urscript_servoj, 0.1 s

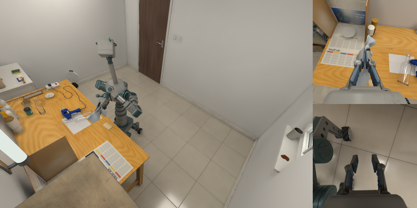R joints -42 4 12 87 -132 17 -46, 63 -335 351, 42 0 -91, 1 -100 0, 38. L joints 116 43 -55 114 -105 101 55, 515 161 1209, 78 -15 -61, -19 -98 0, 3. Torso joints 229. Base. Camera 1160 965 2193, -69 -26 -68, -43 90 9
servoj([-0.7265, 0.0721, 0.2126, 1.5199, -2.3099, 0.2995, -0.8031]) # right
rq_move(155) # right
servoj([2.0271, 0.7459, -0.9597, 1.9899, -1.8387, 1.7583, 0.9540]) # left
rq_move(248) # left
set_torso([0.229])
set_base([0.000, 0.000, 0.0000])

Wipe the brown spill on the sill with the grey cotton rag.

servoj([-0.7271, 0.0746, 0.2107, 1.5190, -2.3064, 0.2976, -0.8037]) # right
servoj([2.0285, 0.7445, -0.9598, 1.9908, -1.8383, 1.7599, 0.9558]) # left
rq_move(240) # left
set_base([0.007, 0.063, 0.0698])
